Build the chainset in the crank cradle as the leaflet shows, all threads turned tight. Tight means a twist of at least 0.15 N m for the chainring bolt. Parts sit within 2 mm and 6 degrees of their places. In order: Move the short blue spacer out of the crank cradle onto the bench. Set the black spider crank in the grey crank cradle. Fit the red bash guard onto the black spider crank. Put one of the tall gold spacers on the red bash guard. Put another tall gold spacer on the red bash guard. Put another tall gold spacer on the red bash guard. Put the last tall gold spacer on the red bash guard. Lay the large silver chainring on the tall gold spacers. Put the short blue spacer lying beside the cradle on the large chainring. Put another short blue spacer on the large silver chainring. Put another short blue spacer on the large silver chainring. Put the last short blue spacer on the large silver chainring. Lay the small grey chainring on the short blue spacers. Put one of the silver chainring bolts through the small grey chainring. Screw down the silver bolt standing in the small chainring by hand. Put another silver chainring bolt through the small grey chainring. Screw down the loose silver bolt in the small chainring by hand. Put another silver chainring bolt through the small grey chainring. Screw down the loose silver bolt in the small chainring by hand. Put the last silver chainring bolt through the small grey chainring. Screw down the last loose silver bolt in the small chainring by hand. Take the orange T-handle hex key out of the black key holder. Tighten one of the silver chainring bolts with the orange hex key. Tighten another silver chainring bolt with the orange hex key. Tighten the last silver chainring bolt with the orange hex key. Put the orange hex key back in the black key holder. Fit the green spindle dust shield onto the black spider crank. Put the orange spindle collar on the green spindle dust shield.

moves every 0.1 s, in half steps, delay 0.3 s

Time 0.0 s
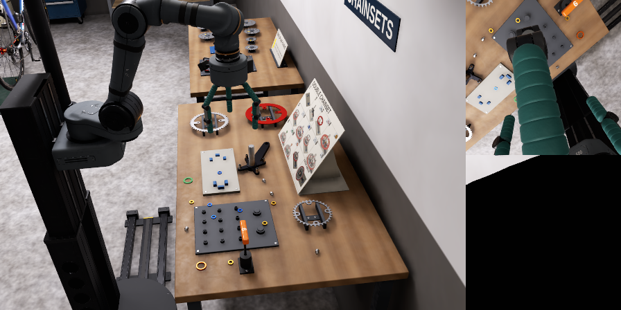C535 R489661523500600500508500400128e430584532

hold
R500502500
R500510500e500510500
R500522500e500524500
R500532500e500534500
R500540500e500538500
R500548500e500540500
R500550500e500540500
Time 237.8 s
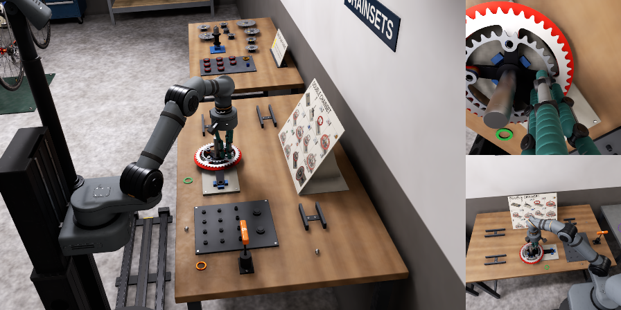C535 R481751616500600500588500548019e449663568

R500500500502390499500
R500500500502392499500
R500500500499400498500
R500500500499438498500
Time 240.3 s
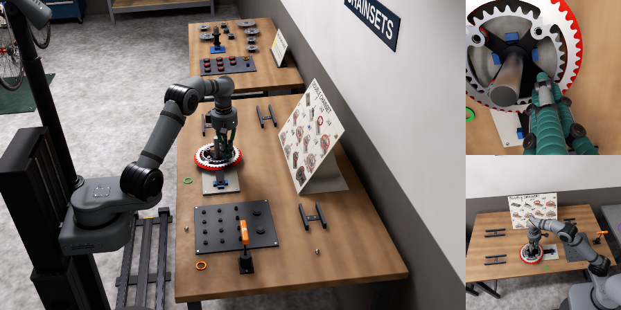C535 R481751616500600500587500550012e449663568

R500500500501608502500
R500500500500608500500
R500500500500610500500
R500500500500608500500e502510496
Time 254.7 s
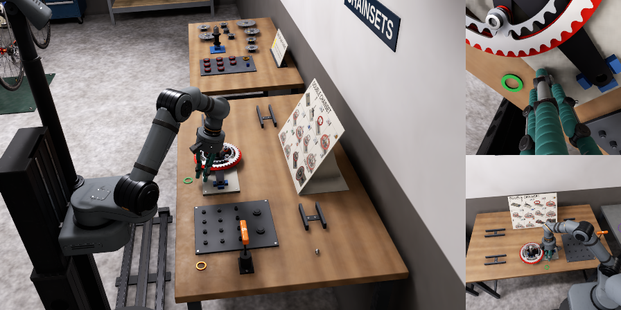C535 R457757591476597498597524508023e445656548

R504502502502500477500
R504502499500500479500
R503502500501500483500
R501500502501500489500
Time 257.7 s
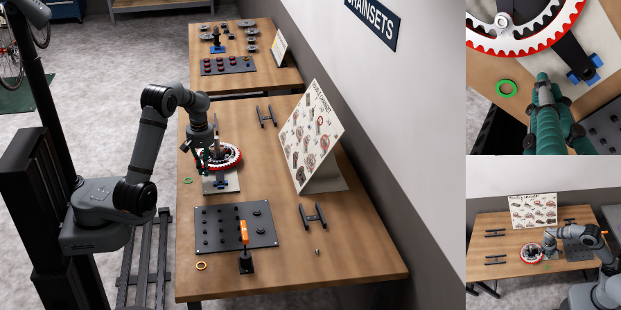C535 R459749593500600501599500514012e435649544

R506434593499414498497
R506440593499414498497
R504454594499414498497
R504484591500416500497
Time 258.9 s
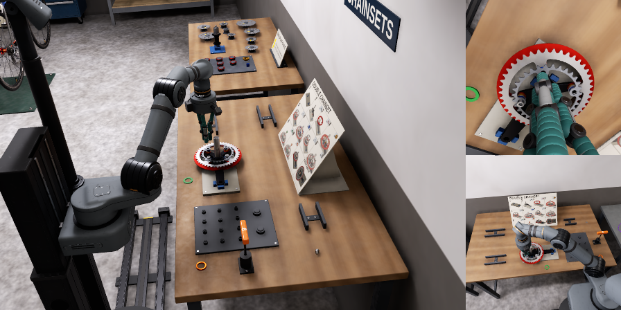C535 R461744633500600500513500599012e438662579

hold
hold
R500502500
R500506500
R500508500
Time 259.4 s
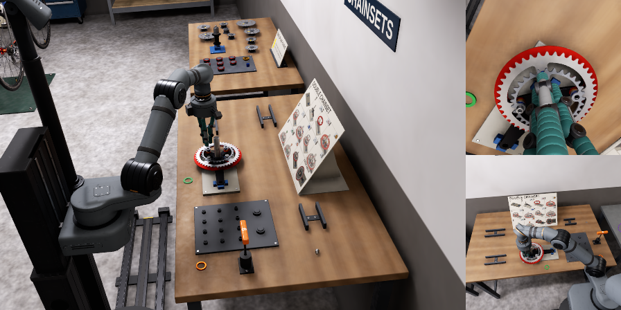C535 R461746633500600500513500599012e438662579

R501510502
R501510502
R501510502
R500508500e503510500
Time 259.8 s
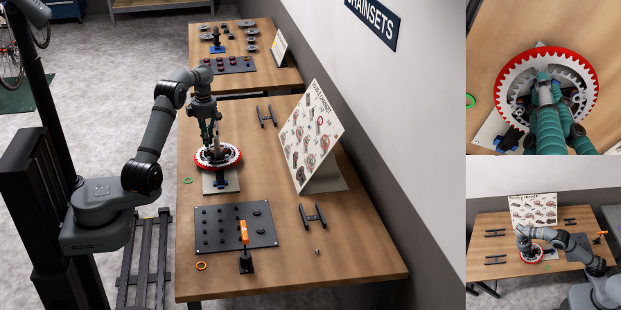C535 R461747633500600500513500599012e439663579

R500504500
R502502499
R500502500
R500504500
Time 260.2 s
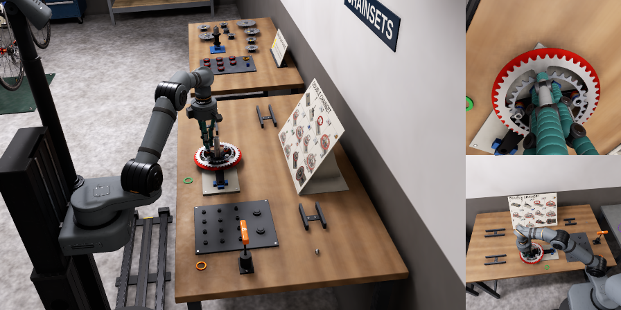C535 R461749633500600500513500599012e439665579

hold
R500502500
R500502500
R500504500
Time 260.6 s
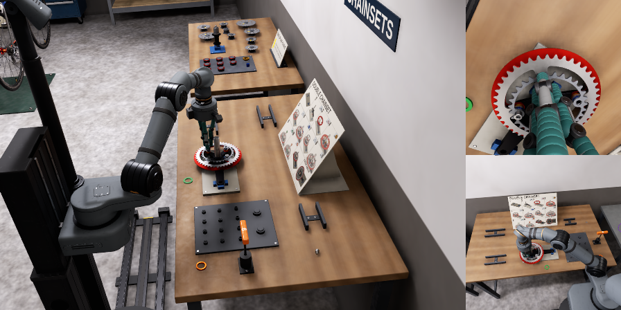C535 R461749633500600500513500599012e439665579

hold
R502504499
hold
R500500500
hold
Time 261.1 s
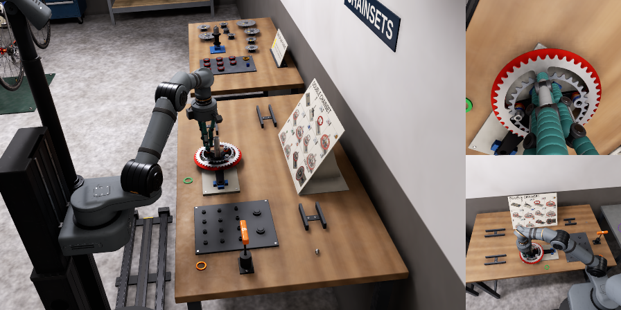C535 R461750633500600501513500599012e439665579

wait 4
R502502499499524498500
R502502499499552498500
R502502499500580500500
R502502499498598501500
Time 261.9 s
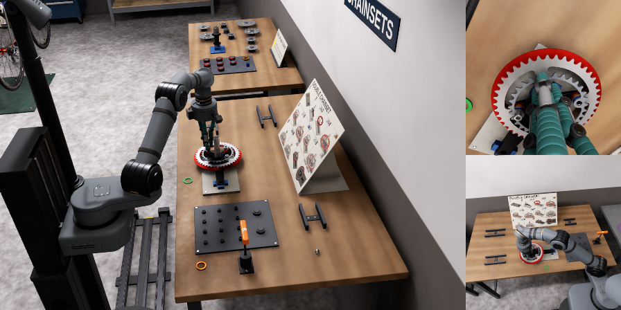C535 R461750633500600500520500598012e439665579

R502502499498606501500
R500502500500608500500
R500502500500610500500e500510494
R502502499501610502500
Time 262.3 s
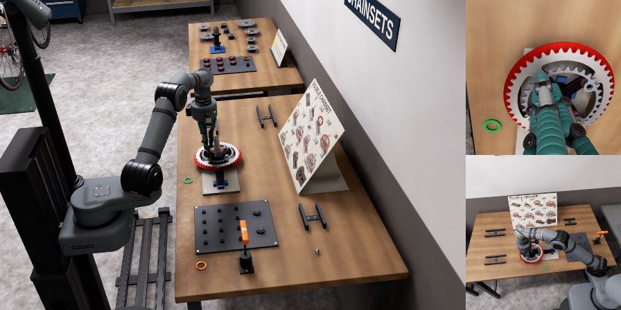C535 R461750633500600500578500562012e439665580

R502502499501608502500
R502502499498608501500
R500502500498608501500
R500502500500608500500
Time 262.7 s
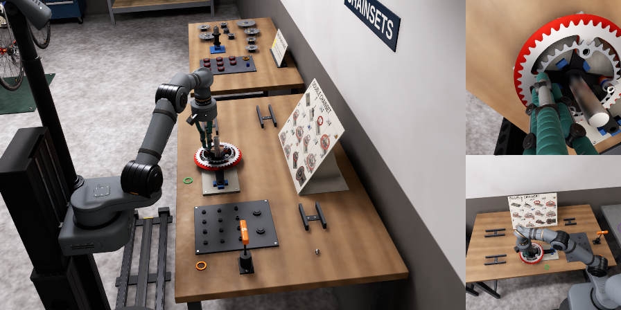C535 R461750633500600501599500484012e439666579

R500502500500610500500e502512499
R502502499498610501500
R502502499500608500500
R500502500500608500500
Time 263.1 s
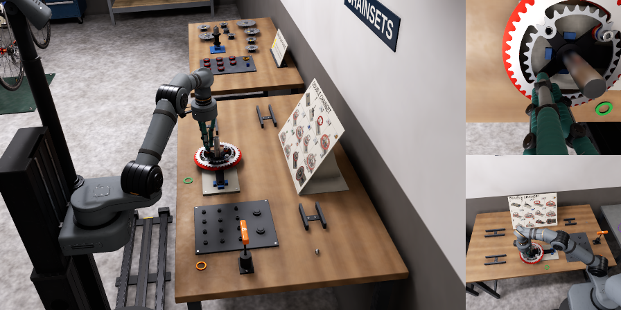C535 R461750633500600500564500423012e439668579

R500502500500608500500
R500502500500610500500e500514497
R502502499500608500500
R502502499500608503500
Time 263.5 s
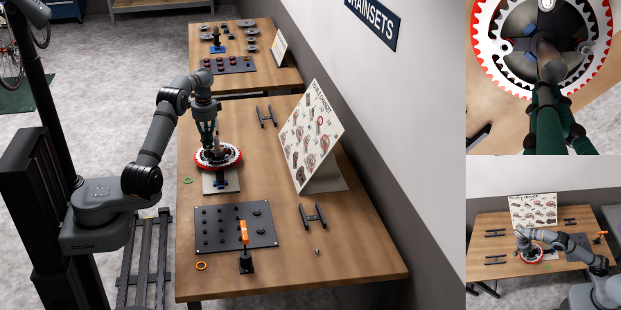C535 R461750633500600500476500403012e440669579

R501502502498608501500
R500502500498608501500
R500502500500610500500e502516499
R502502499500610500500
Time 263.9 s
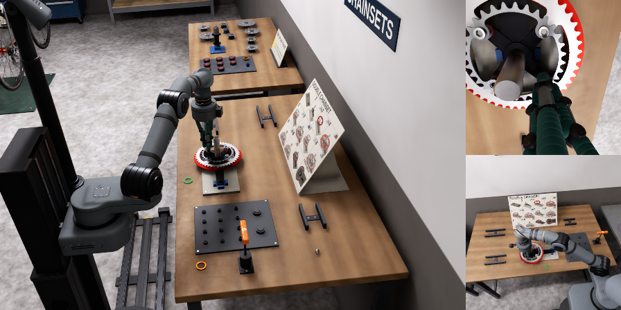C535 R461750633500600500412500452012e440672579

R502502499500608500500
R501502502498600501510
R501502502498562501507
R500500500500522500500
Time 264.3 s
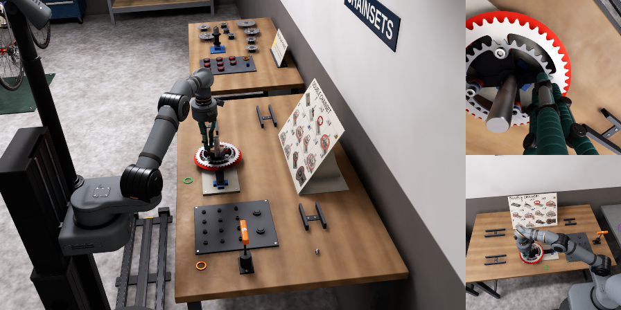C535 R461750633500600500406500533012e440675578

hold
R499498498500496500500
R500500500500474500500
R501502502500446500500
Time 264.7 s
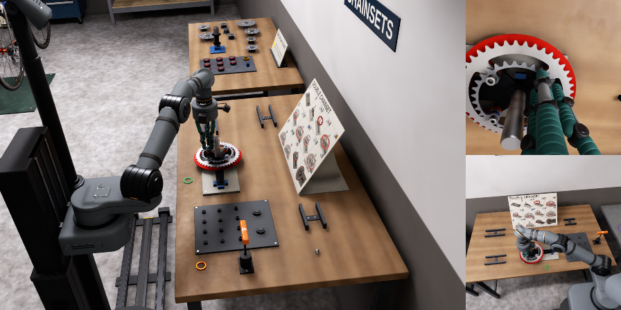C535 R461750633500600500418500558019e440675578

R500500500500418500500
R498500501502398499500
R498500501502390499500e498492501
R500500500500388500500
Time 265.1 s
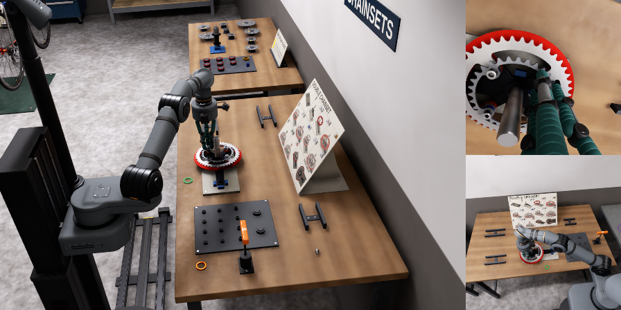C535 R461750633500600500405500532019e440674578

R502500499500388500500
R500500500502388499500
R500498500502388499500
R500498500500388500500
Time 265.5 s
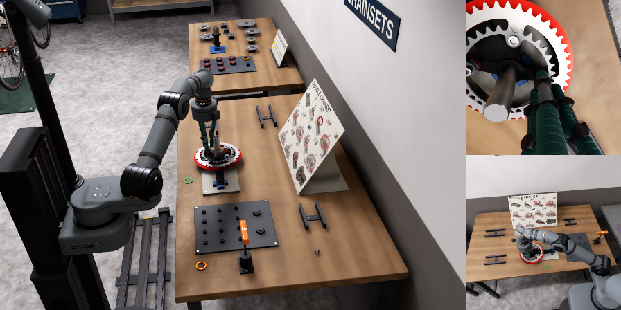C535 R461750633500600500418500442019e440672579

R501500502500388500500e501498504
R500502500500386500500
R500500497502388499500
R500498500502388499500
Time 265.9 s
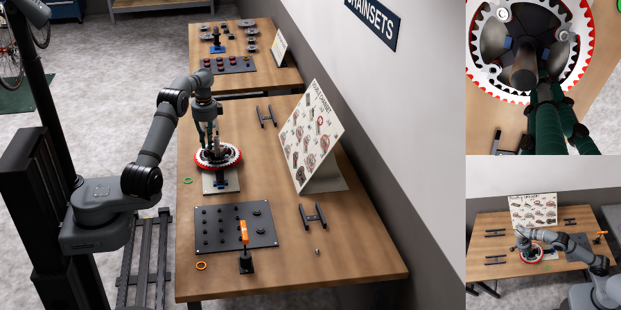C535 R461750633500600500480500402019e440669579

R500500500500388500500
R498502501500388500500
R500500500500388500500
R500498500500388500500
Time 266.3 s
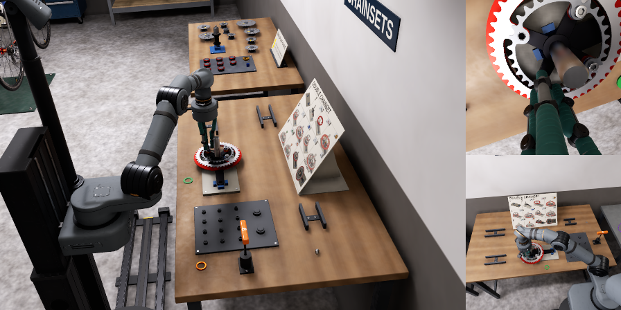C535 R461750633500600500561500421019e440667579

R500500500500388500500e500502500
R500502500502388499500
R502500499502388499500
R500500500499388498500
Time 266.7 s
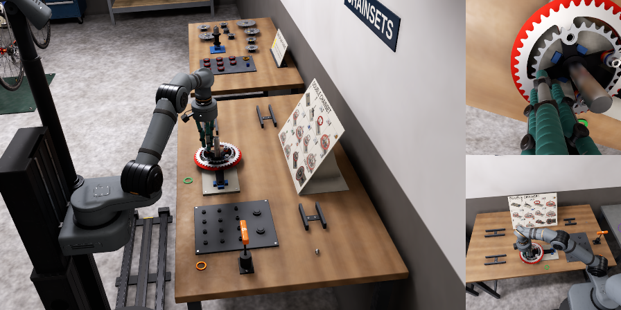C535 R461750633500600500600500504019e439666579

R500500500499388498500
R498500501500388500500
R502500499502388499500
R500500500502388499500
